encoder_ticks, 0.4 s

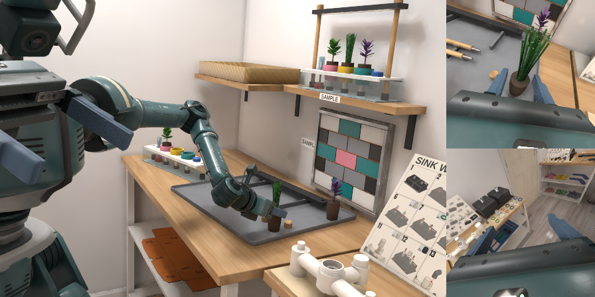R joints 2 112 25 128 -107 48 -123, 480 -304 424, 91 7 -40, 8 -100 0, 110. L joints 70 76 -105 115 11 -93 124, 415 524 65, 39 82 -43, 90 -43 0, 52. Torso joints 357. Base. Camera 739 -576 517, -40 89 -24, 90 42 5
2067,3322,2331,3499,829,2600,652,110,2840,2912,857,3354,2168,986,3461,52,357,0,0,2048

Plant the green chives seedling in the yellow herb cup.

2067,3322,2331,3499,829,2600,652,110,2841,2913,858,3355,2168,985,3459,47,357,0,0,2048
